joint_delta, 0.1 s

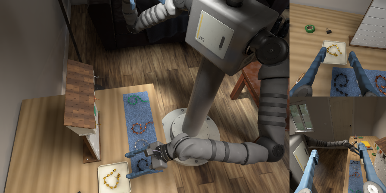R joints 27 39 40 139 -85 103 -38, 291 -225 517, 26 96 -7, 96 -26 7, 124. L joints 44 43 -48 99 -146 54 -2, 690 170 137, 69 -43 -59, -53 -85 0, 70. Camera 818 440 1046, -35 -46 -82, -79 61 0

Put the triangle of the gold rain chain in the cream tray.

L504510502514507510500500
